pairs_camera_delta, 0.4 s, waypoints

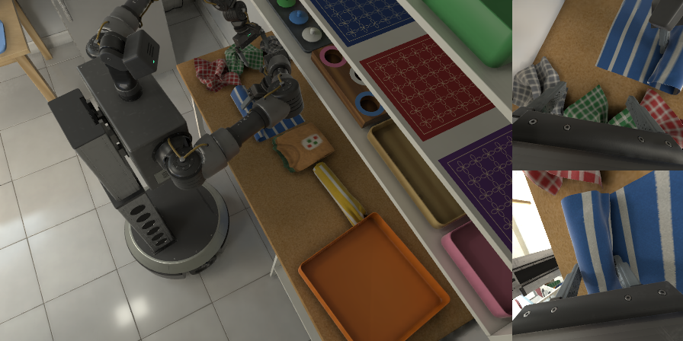R -26 -267 1577, -54 46 70, 75 -12 66, 57. L 4 -492 1615, 41 60 69, -75 65 -11, 110. Base. Camera 2175, 2 -44 -90

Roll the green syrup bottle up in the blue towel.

R: position x=+0 y=+0 z=+0 grip=+15 | L: position x=+0 y=+0 z=+0 | base forward=+0 left=+0 turn_left=+0.0
